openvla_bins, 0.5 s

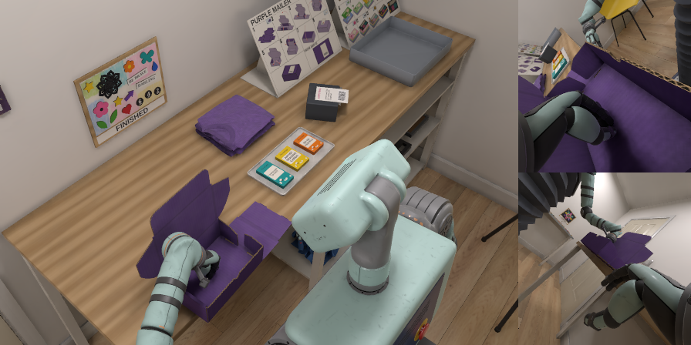R 146 197 1499, -60 70 39, -70 -23 -68, 53, tips 13 7 104, 18 72 106, 4 72 105. L -138 277 1326, -15 75 64, -59 45 -67, 5, tips 13 -30 104, 18 -46 105, 4 -48 105. Base. Camera 1974, 0 -68 -73

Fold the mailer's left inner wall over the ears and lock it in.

128 128 128 128 128 128 168 128 128 128 128 128 128 128 128 128 141 118 123 125 139 115 28 128 128 128 128 125 128 128 128 128 128 128 128
